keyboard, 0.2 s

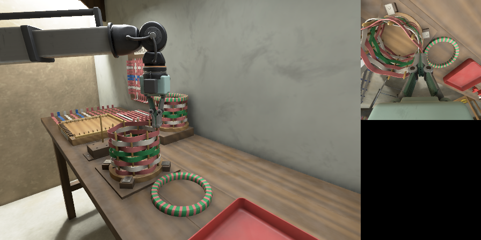R -68 159 522, 1 100 0, 98 -1 -20, 0. Base. Camera 327, 0 28 96, 100 0 0

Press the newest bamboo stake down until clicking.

> a1 r23 w1 z14
